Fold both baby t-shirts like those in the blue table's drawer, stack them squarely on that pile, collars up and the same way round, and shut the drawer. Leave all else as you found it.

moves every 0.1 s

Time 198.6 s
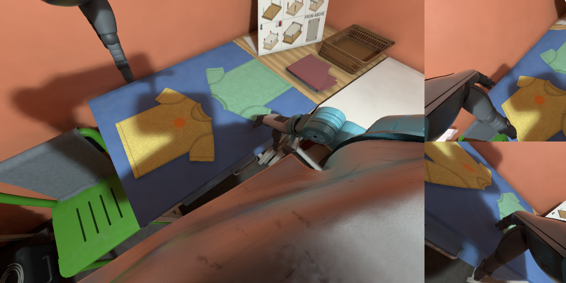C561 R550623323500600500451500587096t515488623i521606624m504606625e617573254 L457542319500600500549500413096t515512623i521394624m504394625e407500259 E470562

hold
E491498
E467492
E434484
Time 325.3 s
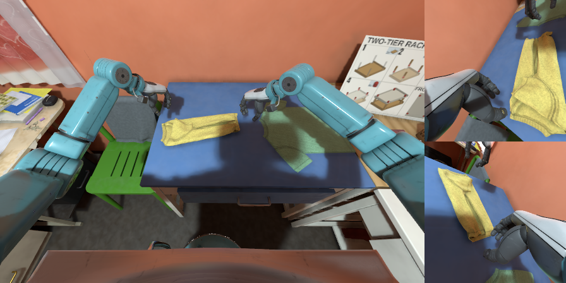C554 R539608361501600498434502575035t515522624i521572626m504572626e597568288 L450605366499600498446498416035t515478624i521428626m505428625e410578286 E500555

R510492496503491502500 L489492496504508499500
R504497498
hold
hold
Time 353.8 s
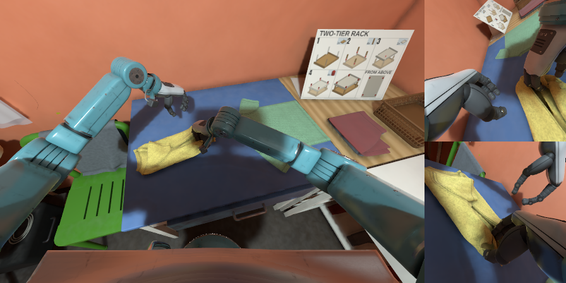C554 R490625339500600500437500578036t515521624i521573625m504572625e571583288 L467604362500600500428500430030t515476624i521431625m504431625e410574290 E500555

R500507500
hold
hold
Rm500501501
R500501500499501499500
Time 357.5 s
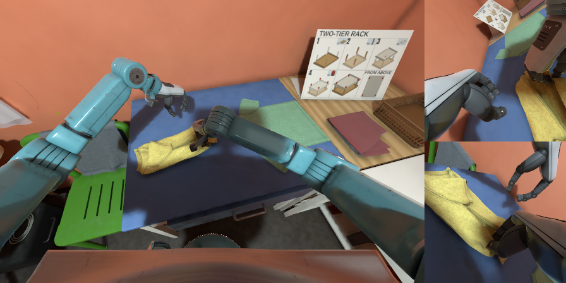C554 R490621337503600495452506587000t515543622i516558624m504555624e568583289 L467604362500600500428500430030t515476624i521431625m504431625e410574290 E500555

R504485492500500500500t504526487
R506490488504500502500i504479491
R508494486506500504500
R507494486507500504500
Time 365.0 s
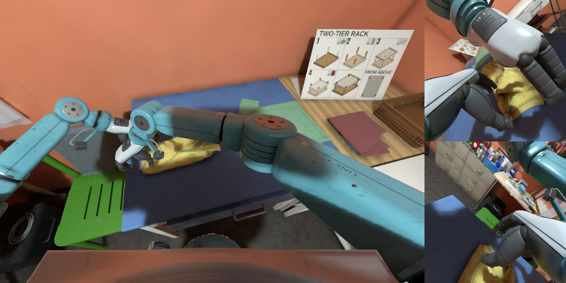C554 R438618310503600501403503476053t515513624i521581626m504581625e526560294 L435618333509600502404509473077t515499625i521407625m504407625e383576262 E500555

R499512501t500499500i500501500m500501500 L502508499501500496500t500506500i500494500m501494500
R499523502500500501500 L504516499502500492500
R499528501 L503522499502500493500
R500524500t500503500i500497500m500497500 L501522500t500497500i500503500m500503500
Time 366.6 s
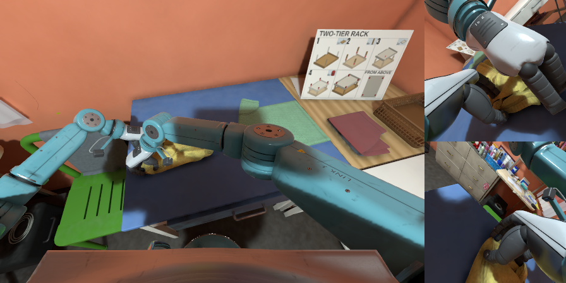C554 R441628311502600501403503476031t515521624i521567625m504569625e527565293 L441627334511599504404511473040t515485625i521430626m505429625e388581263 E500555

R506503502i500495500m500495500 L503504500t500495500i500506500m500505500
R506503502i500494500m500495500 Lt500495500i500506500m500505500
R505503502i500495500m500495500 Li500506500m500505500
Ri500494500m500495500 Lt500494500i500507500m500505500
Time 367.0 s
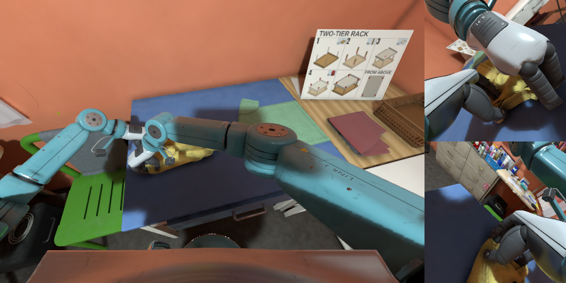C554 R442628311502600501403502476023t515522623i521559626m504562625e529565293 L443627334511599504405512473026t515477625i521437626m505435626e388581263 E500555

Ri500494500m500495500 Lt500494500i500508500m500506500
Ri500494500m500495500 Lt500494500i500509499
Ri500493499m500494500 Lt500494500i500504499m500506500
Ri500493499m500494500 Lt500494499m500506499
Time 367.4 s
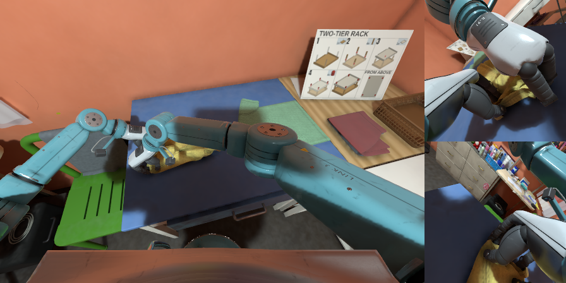C554 R442628311502600501403502476017t515522624i521552626m504556626e529565293 L443627334512599504405512473016t515472625i522442627m505440626e388581263 E500555

Rm500494500 Lt500493499m500502499
Ri500497499m500494499 L497505499499500502500t500493500
Rt500504501m500498499
Rt501518497i498491496m501495497 Lt500494500m500501500
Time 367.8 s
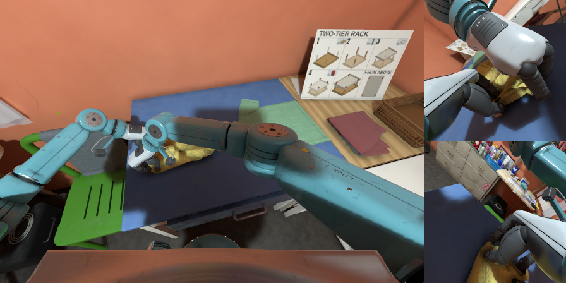C554 R443628311502600501403502476012t515522624i521547624m504550626e529565293 L443627334511599504404511473012t515467625i522440627m505440626e388581263 E500555

Rt503530491i497483492m501491495 Lt500492499
R501501501t504535487i497480489m501488494 L498503499t500491499
R501491500t504532487m501489495 L499494499t501485495i499512496m500505498
R502479501t504533487m501489495 L501484500t502473488i498522492m500511496e495491503
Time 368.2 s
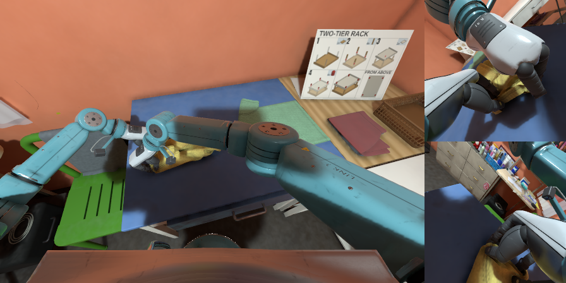C554 R443627311503600501403503476000t515529624i521543623m504545624e530565294 L442626334510599503404511473005t516461625i521442626m504440626e388581263 E500555

R503470501t504534486 L502475501t504466482i498527488m500514494
R503471501t504535485 L503474501
R502482500 L502484500i499525488
L500494501
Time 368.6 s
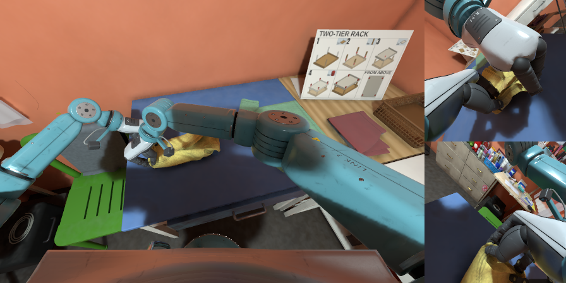C554 R444617312502600501403503476000t515529624i521544623m504545625e533560297 L443618334510599503404510473001t515460624i520444626m504444625e386577265 E500555

L499499500
hold
L500500500
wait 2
R507486501 L505487501500500499500
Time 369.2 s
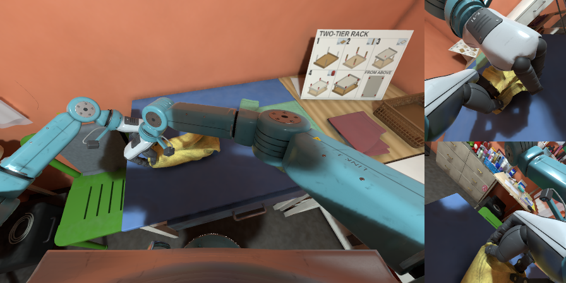C554 R444617312502600501403503476000t515529624i521544623m504545625e533560297 L443617334510599503404510473001t516460624i521444626m504444625e386577265 E500555

R514473502500500501500 L511474501501500497500
R518466503e523484513 L514468501501500497500
R518467502499499501500e522482512 L513468501501500497500
R517466502e521476512 L513468502501500497500
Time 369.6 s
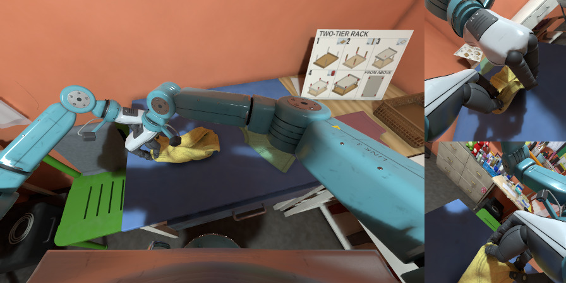C554 R451604313501600501403501476000t515529624i521544623m504545625e542554302 L448606334514599504405514472001t516460624i521444626m504444625e386575267 E500555

R518466502499500501500e521475511 L513468502501500497500t504467482
R520464501499500502500e525479508 L515465500501500496500
R522462500498500504500e528484506 L518462499501501496500
R523461500498500505500 L519461499501501497500
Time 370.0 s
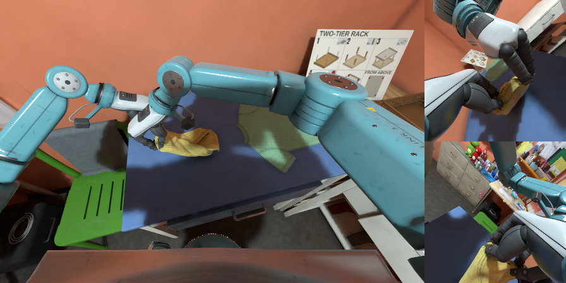C554 R459589313497600500403497476000t515529624i521544623m504545625e552546306 L455591335518598506406519473001t516459624i521444626m504444625e387572272 E500555

R523460500498500504500 L520460499500500497500
R523460500498500504500 L519460498500500497500
R522461499499500504500 L518461498501500496500
R520464496499500505500 L516464496501500497500
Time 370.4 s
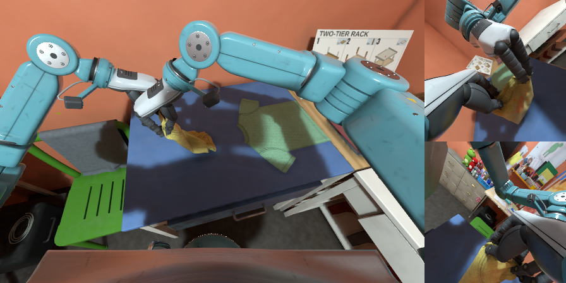C554 R468573313491600498403490476000t515530624i521544623m504545625e563541307 L463575334523597506406523473001t516459624i521443626m504444625e390568279 E500555

R518467493498500506500 L515466493501500497500
R516468492498500506500 L515468491501500497500
R515469492498500506500 L514469491501500496500
R515469492498500506500 L514468491501500496500
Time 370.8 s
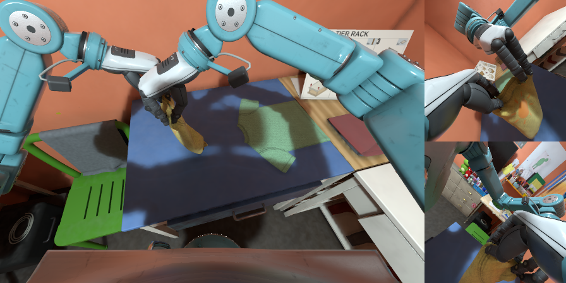C554 R475559310482598496405481477000t515530624i521544623m504545625e572538306 L469561331527596508408528474000t516459624i521443626m504444625e393564284 E500555

R515469491498500506500 L513468491501500497500
R511470490498499505500 L510470491501500497500
R506472489498499505500 L505473489
R503473489498500505500 L502474488500500497500
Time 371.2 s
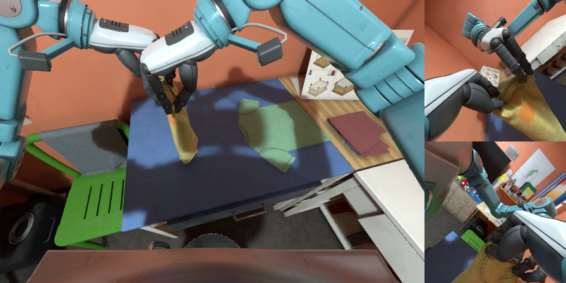C554 R479546305474596494406473477000t515530624i521544623m504545625e577536305 L473548327530595509409532474000t516459624i521443626m504444625e394559288 E500555

R503475489499500504500 L502475489
R503484493499500502500t504535486 L502484493500500498500
hold
L500500500
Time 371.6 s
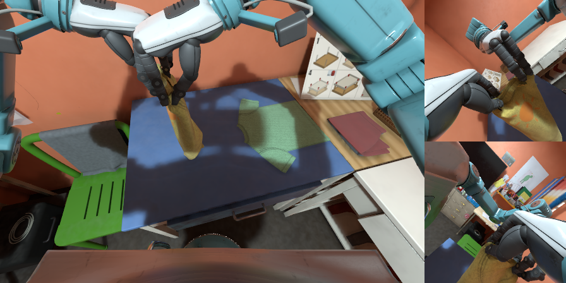C554 R480539302470595493408470477000t515530624i521545624m504545625e578534305 L474541324533594509410534474000t516459624i521443626m504444625e395556289 E500555

Rt504535485
hold
hold
hold
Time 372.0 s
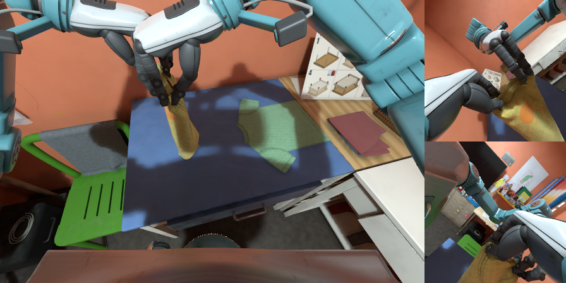C554 R480539302470595492408470477000t515531624i521545624m504546625e578534305 L474541324533594509410534474000t516459624i521443626m504444625e395556289 E500555

hold
hold
hold
hold
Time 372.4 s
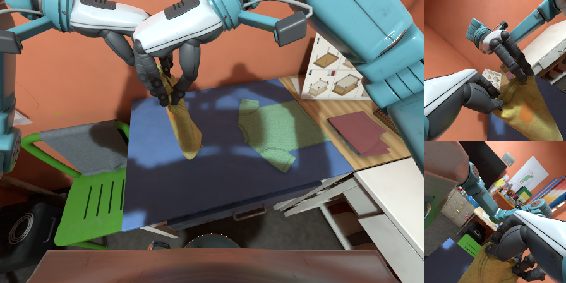C554 R480539302470595492408470477000t515531624i521545624m504546625e578534305 L474541324533594509410534474000t516459624i521443626m504444625e395556289 E500555

hold
hold
hold
hold
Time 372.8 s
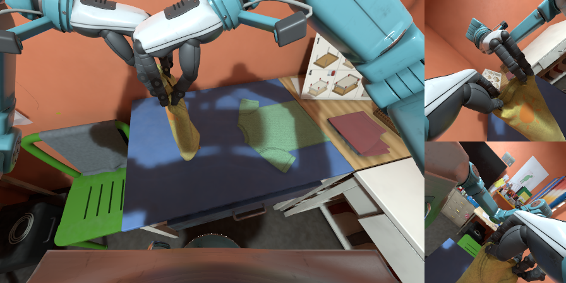C554 R480539302471595492408470477000t515531624i521545624m504546625e578534305 L474541324533594509410534474000t516459624i521443626m504444625e395556289 E500555

hold
hold
hold
hold
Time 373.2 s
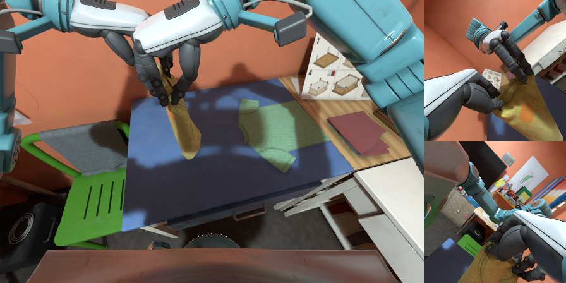C554 R480539302471595492408470477000t515531624i521545624m504546625e578534305 L474541324533594509410534474000t516459624i521443626m504444625e395556289 E500555

hold
hold
hold
hold
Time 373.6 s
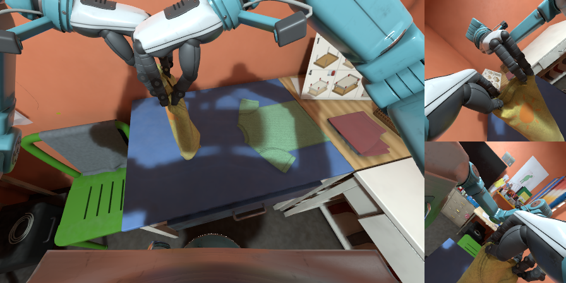C554 R480539302471595492408470477000t515531624i521545624m504546625e578534305 L474541324533594509410534474000t516459624i521443626m504444625e395556289 E500555

hold
R481478495 L481478496
R471466493 L471466493
R507505501e510503498 L507505502
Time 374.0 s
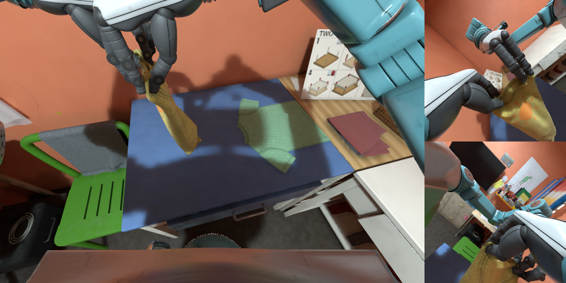C554 R473532301471595492408470477000t515531624i521545624m504546625e572528306 L468534322533594510410535474000t516459624i521443626m504444625e393552289 E500555

R548549512e552538489 L548549512
R521517507e518513497 L521516506
R466462492500500501500e463470507 L466461492
R479484492e487488503 L479484494
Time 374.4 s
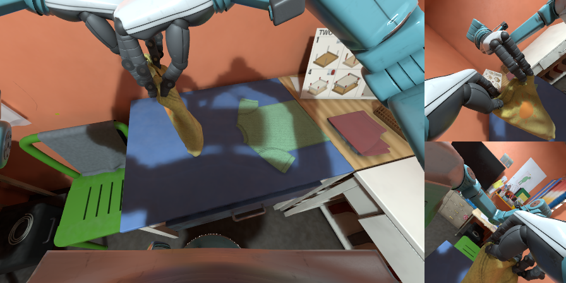C554 R475533301470595493408469477000t515531624i521545624m504546625e576530305 L469534323533594510410535474000t516459624i521443626m504444625e394553289 E500555

R531538505e537530490 L532539507
R521515508e513512498 L523516506
R469462493e461470508 L470462492
R477484491e485487504 L478484493
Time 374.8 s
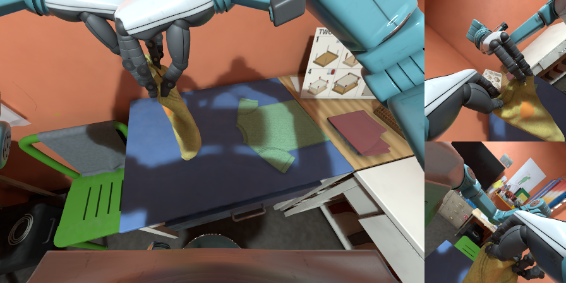C554 R475533301470595493408469477000t515531624i521545624m504546625e576530305 L469534323533594510410535474000t516459624i521443626m504444625e394553289 E500555

R531540505e539531489 L533541507
R540536512 L542538511
R497494500 L498494500
R468477489 L468477491
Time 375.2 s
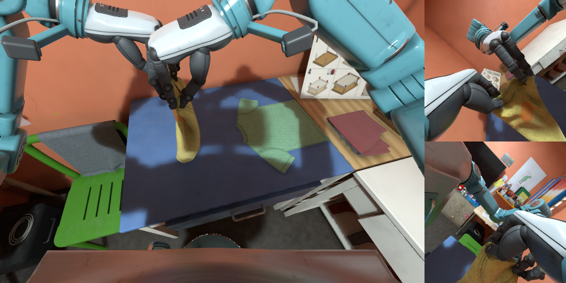C554 R482542303469595492408468478000t515531624i521545624m504546625e579536303 L477544324532594509409533474000t516459624i521443626m504444625e394557289 E500555

R480489492 L481489494
hold
hold
R498499499 L498499499
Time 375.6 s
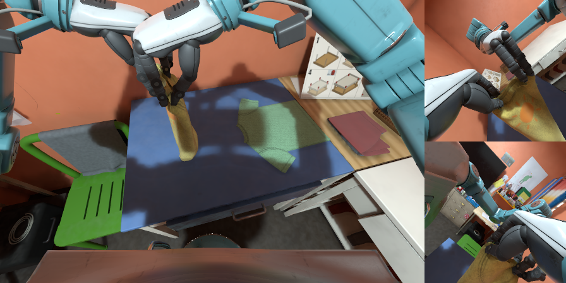C554 R479539302470595493408469477000t515531624i521545624m504546625e578534304 L474541324533594509410534474000t516459624i521443626m504444625e394556289 E500555

hold
hold
R502500501
hold
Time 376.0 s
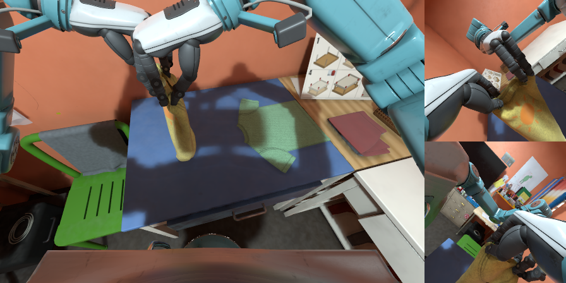C554 R480539302470595493408469477000t515531624i521545624m504546625e578534304 L474541324533594509410534474000t516459624i521443626m504444625e394556289 E500555

R501500500
hold
hold
hold
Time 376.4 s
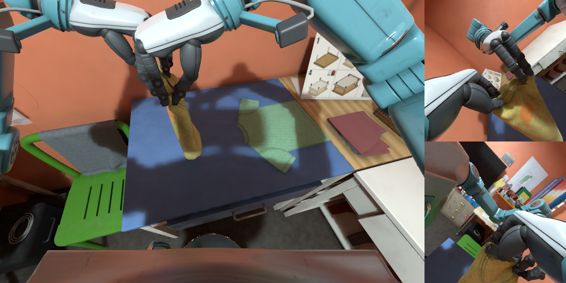C554 R480539302470595493408469477000t515531624i521545624m504546625e579534304 L474541324533594509410534474000t516459624i521443626m504444625e394556289 E500555

hold
hold
hold
hold
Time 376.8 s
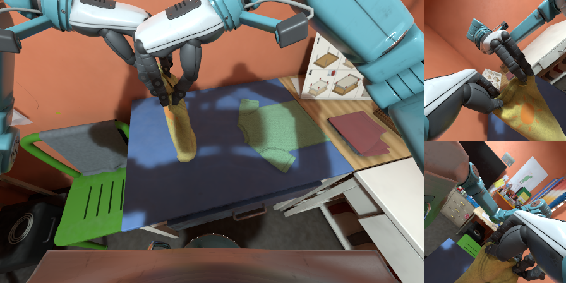C554 R480539302470595493408469477000t515531624i521545624m504546625e579534304 L474541324533594509410534474000t516459624i521443626m504444625e394556289 E500555

hold
hold
hold
hold
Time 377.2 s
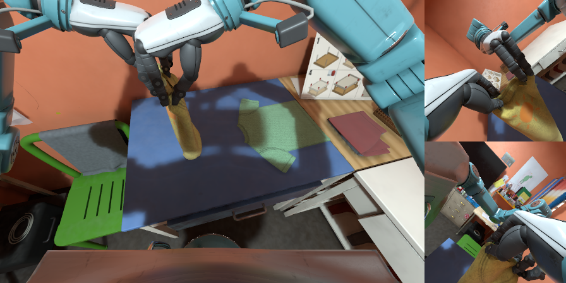C554 R480539302470595493408469477000t515531624i521545624m504546625e579534304 L474541324533594509410534474000t516459624i521443626m504444625e394556289 E500555

hold
hold
hold
hold
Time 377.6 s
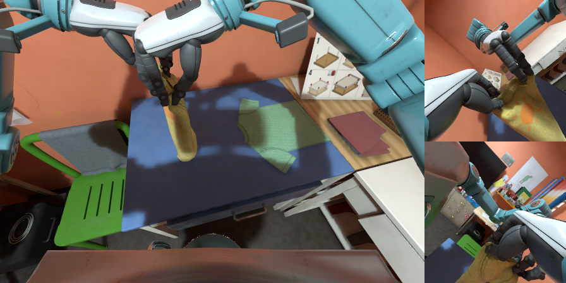C554 R480539302470595493408469477000t515531624i521545624m504546625e579534304 L474541324533594509410534474000t516459624i521443626m504444625e394556289 E500555

hold
hold
hold
hold
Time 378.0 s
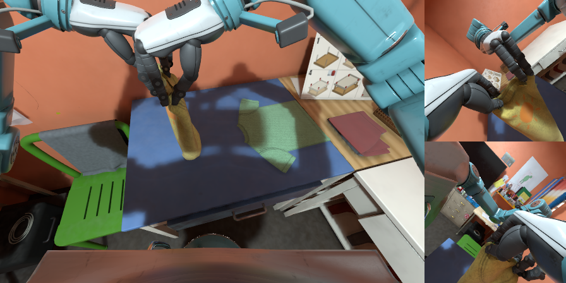C554 R480539302470595493408469477000t515531624i521545624m504546625e579534304 L474541324533594509410534474000t516459624i521443626m504444625e394556289 E500555

hold
hold
hold
hold
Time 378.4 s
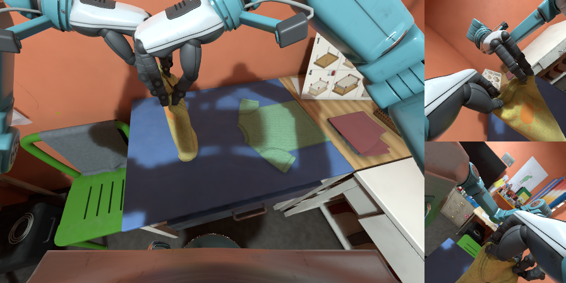C554 R480539302470595493408469477000t515531624i521545624m504546625e579534304 L474541324533594509410534474000t516459624i521443626m504444625e394556289 E500555

hold
hold
hold
hold
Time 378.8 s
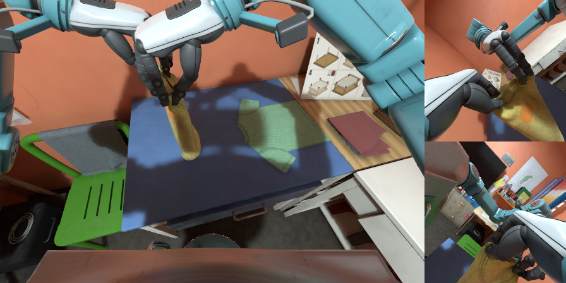C554 R480539302470595493408469477000t515531624i521545624m504546625e579534304 L474541324533594509410534474000t516459624i521443626m504444625e394556289 E500555

L500500501
R501500501 L501500502 B499501500
R502500502 L502500502 B498502500
R503499503 L503500503 B496503500
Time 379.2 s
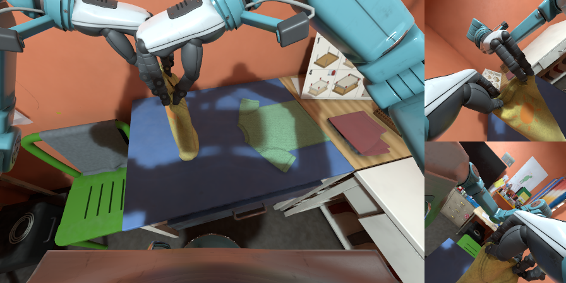C554 R480539303470595493408469477000t515531624i521545624m504546625e579534304 L475541324533594509410534474000t516459624i521443626m504444625e395556289 E500555

R504499504 L504500504 B495504500
R506500505 L505500505 B495505500
R506500507 L506500506 B494506500
R507500508 L507500508 B493507500
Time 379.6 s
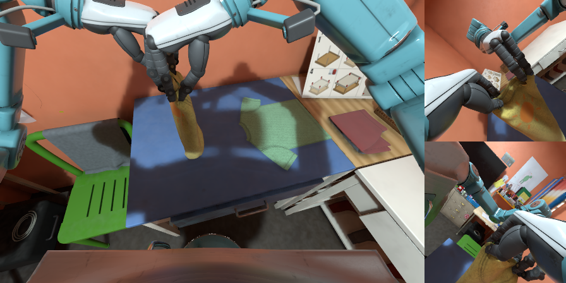C554 R483539305470595493408469477000t515531624i521545624m504546625e580535304 L477541327533594509410534474000t516459624i521443626m504444625e397555291 E500555

R508500508 L508499508 B492507500
R509500508 L509499508 B492508500
R510500510 L510500510 B491509500
R510500511 L510500511 B490510500
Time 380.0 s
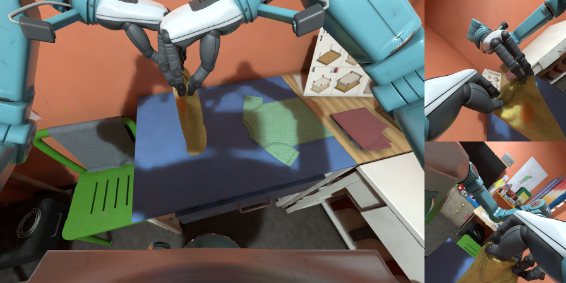C554 R487539309470595492408469477000t515531624i521545624m504546625e583536304 L481541331533594509410534474000t516459624i521443626m504444625e401555294 E500555

R510500511 L510500511501500500500 B490510501
R511500511 L511500511 B489510501
R512500512 L512500512 B489511500
R512500512 L512500512 B488511500
